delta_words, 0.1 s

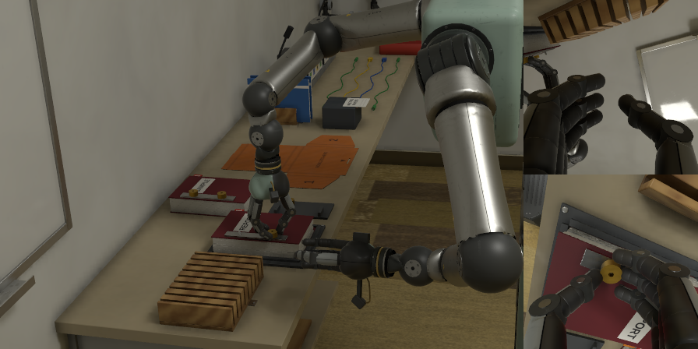R -31 879 1825, 0 100 -1, -98 0 -20, 18, tips 0 -18 145, 23 11 145, 0 18 147, -23 10 145. L 39 817 1568, -89 7 44, -43 -37 -82, 15, tips 0 18 144, 23 -15 146, 0 -15 146, -23 -15 146. Base. Camera 956, -2 38 93, 100 6 0

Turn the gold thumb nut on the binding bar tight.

R left 2 near 2 cw 26 close 1t500501500i500500499m500501500r500500499 L right 0 close 1t500500500i500499500m500500500r500500500 B500500500
